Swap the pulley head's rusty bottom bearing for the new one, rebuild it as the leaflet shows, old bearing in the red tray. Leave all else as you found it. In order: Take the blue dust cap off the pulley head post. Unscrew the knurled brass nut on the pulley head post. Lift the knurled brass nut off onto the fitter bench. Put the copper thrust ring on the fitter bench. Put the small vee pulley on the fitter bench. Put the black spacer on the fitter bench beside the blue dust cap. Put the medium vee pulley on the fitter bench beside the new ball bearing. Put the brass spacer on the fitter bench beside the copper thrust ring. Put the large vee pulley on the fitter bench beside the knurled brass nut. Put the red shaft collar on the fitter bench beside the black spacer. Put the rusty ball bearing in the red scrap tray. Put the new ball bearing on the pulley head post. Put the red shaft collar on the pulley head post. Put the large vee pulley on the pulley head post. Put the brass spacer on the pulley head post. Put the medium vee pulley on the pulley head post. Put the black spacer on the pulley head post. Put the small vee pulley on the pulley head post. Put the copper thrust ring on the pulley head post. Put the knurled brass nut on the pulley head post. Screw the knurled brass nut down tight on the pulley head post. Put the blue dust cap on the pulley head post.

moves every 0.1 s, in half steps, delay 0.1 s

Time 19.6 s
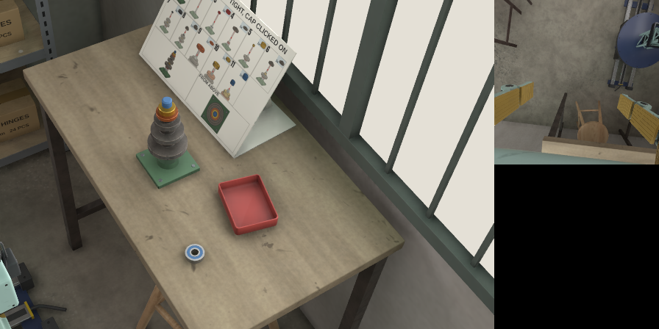C552 R419792386500600500446500584176e354616423

hold
R504498510500506500500
R511492524500518500500
R522486549500524500500
R535484576500524500500
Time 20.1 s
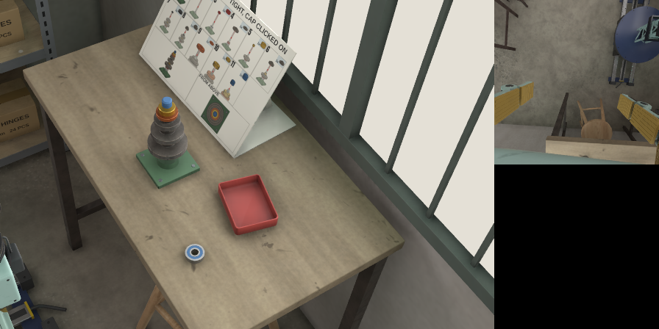C552 R422790392500600500456500590176e354615427

R540486592500524500500
R544486598500524500500
R544486598502524500500
R544486598504524498500
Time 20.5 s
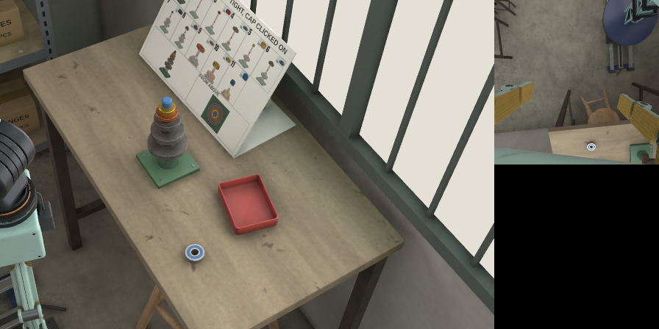C552 R431787413499600498474502596176e357614440

R542488598504524498500
R542488600504524498500
R544490600504524500500
R544488598504524500500
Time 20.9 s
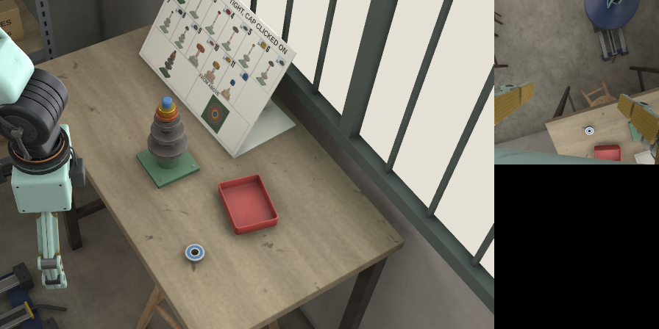C552 R440784435499600498493502600176e361614452

R544490598504522498500
R544488598504524498460
R544488598504524498460
R546490600504524498460
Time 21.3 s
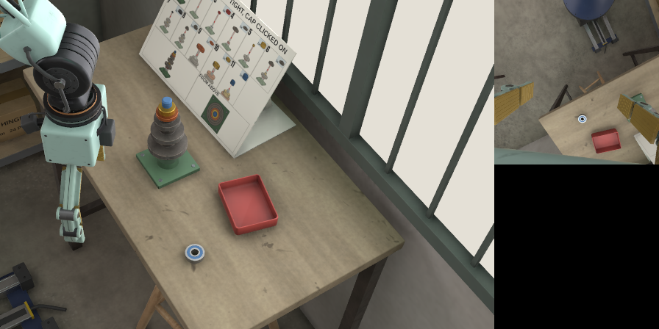C552 R450781457499600498512502599175e364615463

R544490600504524498500
R544492598504524498460
R544490598504522498460
R546490600504522498460
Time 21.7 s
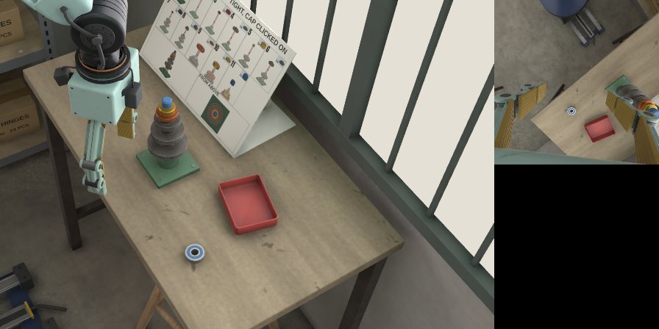C552 R459779479500600499531501595120e369618474

R544492598502524498460
R544494596502524498460
R544492598504524498460
R544492598504524498473
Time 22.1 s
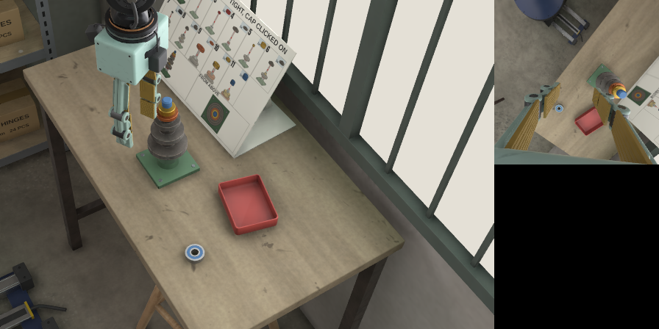C552 R467777498499600498546502589070e373622483

R544494598504524498500
R542496596504524498500
R537500578502524498500
R526502555502524498500
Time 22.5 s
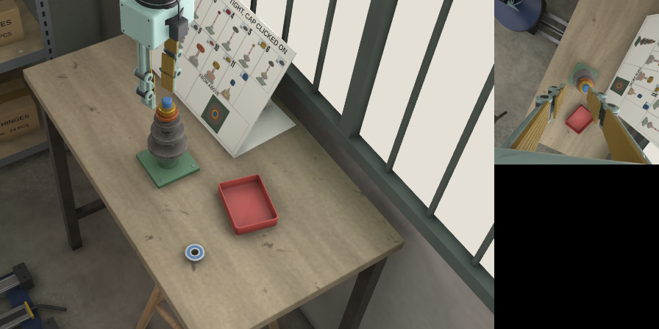C552 R477776521499600498564502577050e380630496

R515502529504518496500
R506500508
hold
hold
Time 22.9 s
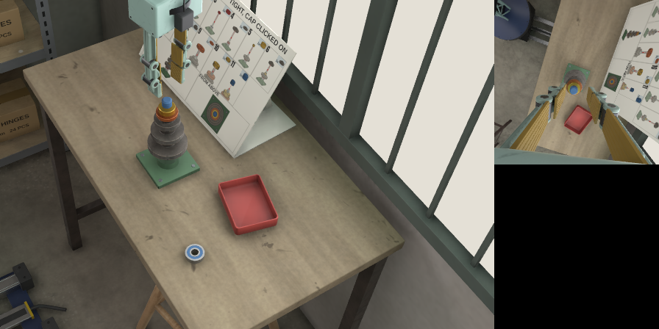C552 R479776525500600500570500571050e381631498

hold
R500502498500500500492
R500512496
R500524494
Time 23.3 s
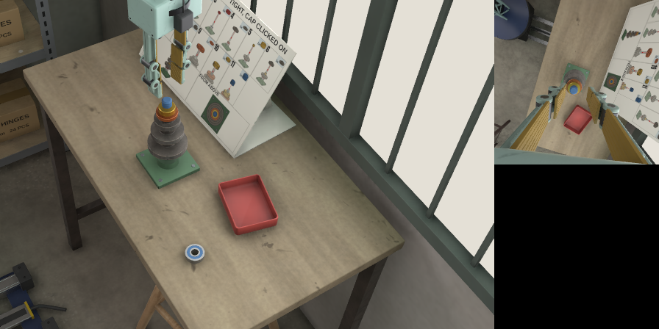C552 R479777525500600500570500571042e381631497

R502538490
R503548488
R500540490
R500524494
